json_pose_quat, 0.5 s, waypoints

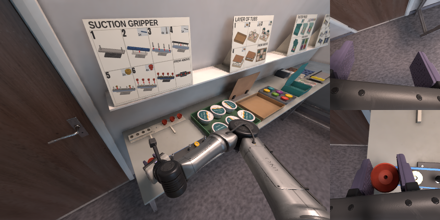R 450 -63 147, 70 20 -68, 27 -96 0, 38. L 293 457 369, 62 -4 -79, -34 -91 -22, 94. Base. Head -24 42. Camera 236 -34 635, 68 -30 -67, -41 -91 0
{"right": {"position": [0.450, -0.063, 0.147], "rotation": [0.056, -0.909, -0.126, -0.394], "gripper": 0.038}, "left": {"position": [0.293, 0.457, 0.369], "rotation": [0.048, -0.923, 0.201, -0.323], "gripper": 0.094}, "base": [0.000, 0.000, 0.000], "head": [-0.418, 0.729]}

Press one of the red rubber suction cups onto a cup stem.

{"right": {"position": [0.451, -0.063, 0.148], "rotation": [0.057, -0.908, -0.126, -0.395], "gripper": 0.001}, "left": {"position": [0.294, 0.457, 0.370]}, "base": [0.000, 0.000, -0.001], "head": [-0.416, 0.730]}
